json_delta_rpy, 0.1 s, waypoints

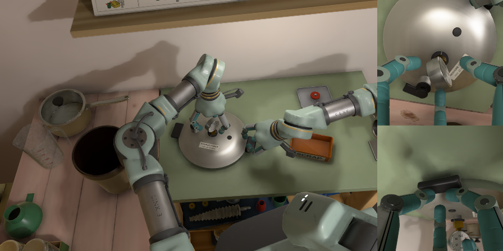R 493 -94 40, 46 32 -83, -16 95 28, 18, tips 0 -17 146, 15 8 146, -15 9 147. L 564 10 99, 0 0 -100, -89 -45 0, 61, tips 0 39 147, 33 -19 147, -33 -19 146. Base. Camera -18 187 962, 57 -10 -82, -31 -95 -10

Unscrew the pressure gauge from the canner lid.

{"right": {"position": {"x": -0.3, "y": -0.6, "z": -5.0}, "rotation": {"roll": 0.0, "pitch": 0.4, "yaw": -0.1}, "grip": 0.18, "thumb": {"thumb_x": 0.0, "thumb_y": -7.3, "thumb_z": 2.6}, "index": {"index_x": 1.8, "index_y": 0.3, "index_z": 0.5}, "middle": {"middle_x": 0.4, "middle_y": 0.4, "middle_z": 0.2}}, "left": {"position": {"x": 0.1, "y": 0.3, "z": 0.1}, "rotation": {"roll": 0.1, "pitch": 0.1, "yaw": 19.7}, "grip": 0.44, "thumb": {"thumb_x": 0.0, "thumb_y": 0.3, "thumb_z": 0.1}, "index": {"index_x": 0.3, "index_y": -0.3, "index_z": 0.1}, "middle": {"middle_x": -0.2, "middle_y": -0.2, "middle_z": 0.1}}, "base": {"forward": -0.1, "left": 0.0, "turn_left": 0.0}}
